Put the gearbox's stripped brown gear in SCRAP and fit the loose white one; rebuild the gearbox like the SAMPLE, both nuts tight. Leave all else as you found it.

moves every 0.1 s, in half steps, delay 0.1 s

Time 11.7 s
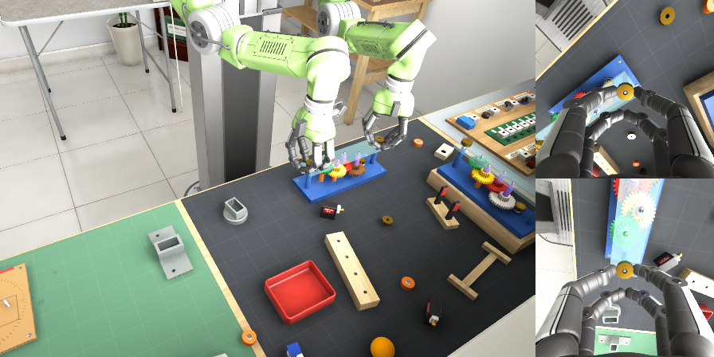C543 R529646419497600496574500433019t518483646i518518646m482507643r482493643e472592471 L577646445499600496600501498019t518518647i518483646m482493643r482505642e551601517

R514500500498384500500t500512495i500482493m500494497r500506497 L514498510500386500500i500516494m500503499r500497499
R514500502500386500500m500495498r500505498 L512498512500386500500t501489496i500518493m500505498r500495498
R515500505500386500500t500510496i500485494m500498499r500502499 L509500515500386500500t501488495i500519492m500506497r500494497
R514500510500386500500i500484494m500497499r500503499 L505498517500388500500
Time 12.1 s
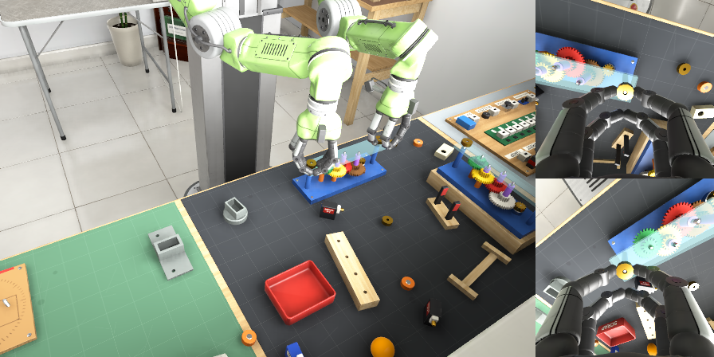C543 R533646418501600495599500512019t519483646i518518646m482506642r482494642e473594470 L581646446503600497567501575019t518518646i518483646m482493643r482505642e551599518

R512500512500386500500t500511496m500496499 L503498518500386500500i500518493m500505498
R511500514500386500500t500512496i500483494m500495498r500505498 L499500518500386500500e499490504
R507500517500386500500 L495498519502386500500i500519492m500506497e499490504
R503500518500386500500 L491498518502386500500t500487495i500520492r500494497
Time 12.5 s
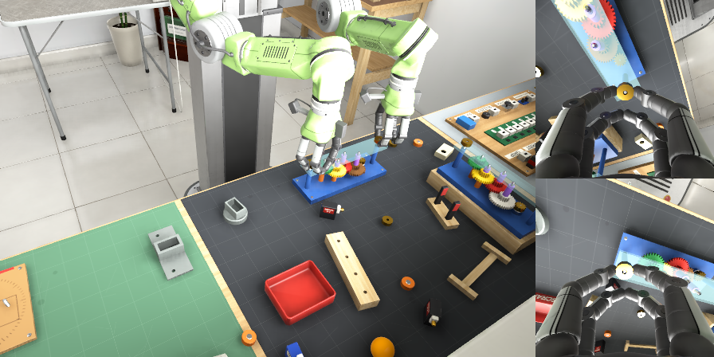C543 R536646420504600497556500583019t519483646i518517646m482506643r482493642e474597470 L582646449504600500488501599019t519518646i518483646m482493642r482505642e550596520

R501500518500386500500t500512496i500485495m500497499r500504499 L489500516500386500500
R497500519500386500500t500511496i500487495m500498499r500502499 L486500513500386500500
R493500517500386500500t500507497i500492497m500503501r500497501 L484498511500386500500
R491500516500386500500t500506498i500494498m500505502r500495502 L483498507500386500500
